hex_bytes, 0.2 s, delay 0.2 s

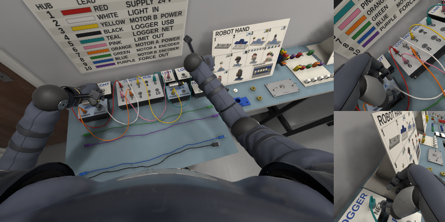R 179 534 543, -8 87 49, 94 -10 32, 14, tips 15 27 124, 15 67 125, 6 44 74, -10 41 65, -21 40 59. L -279 499 296, 8 100 -1, 4 -1 -100, 10, tips 15 -29 124, 15 -64 125, 6 -43 74, -10 -40 66, -22 -39 60. Base. Head 0 63. Camera 666, 0 89 45, 100 0 0

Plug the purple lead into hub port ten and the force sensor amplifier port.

7327D97AA7D67276A3DBC80080080080080080080080080080080080080080080079E87B84F8137357C8E5E800800800800800800800800800800800800800800800800800800800800
